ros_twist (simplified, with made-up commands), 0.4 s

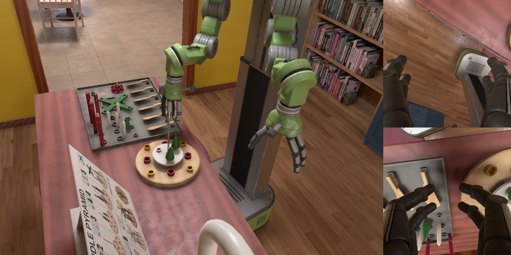R 401 16 97, 13 4 -99, 28 96 8, 38, tips 18 -27 147, 18 27 146, -18 27 147, -18 -27 146. L 332 498 237, 1 0 -100, 27 -96 0, 126, tips 18 74 147, 18 -74 147, -18 -74 147, -18 74 147. Base. Camera 965 945 879, -47 -64 -61, -83 56 4

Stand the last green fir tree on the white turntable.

right_twist: {linear: {x: 0.133, y: -0.176, z: -0.007}, angular: {x: -0.11, y: -0.15, z: 0.62}}
right_gripper: {position: 0.038}
right_thumb: {thumb_x: 0.000, thumb_y: 0.000, thumb_z: 0.000}
right_index: {index_x: 0.000, index_y: 0.000, index_z: 0.000}
right_middle: {middle_x: 0.000, middle_y: 0.000, middle_z: 0.000}
right_ring: {ring_x: 0.000, ring_y: 0.000, ring_z: 0.000}
left_twist: {linear: {x: -0.001, y: 0.000, z: 0.000}, angular: {x: 0.00, y: 0.00, z: 0.00}}
left_gripper: {position: 0.126}
left_thumb: {thumb_x: 0.000, thumb_y: 0.000, thumb_z: 0.000}
left_index: {index_x: 0.000, index_y: 0.000, index_z: 0.000}
left_middle: {middle_x: 0.000, middle_y: 0.000, middle_z: 0.000}
left_ring: {ring_x: 0.000, ring_y: 0.000, ring_z: 0.000}
cmd_vel: {linear: {x: 0.000, y: 0.000}, angular: {z: 0.000}}
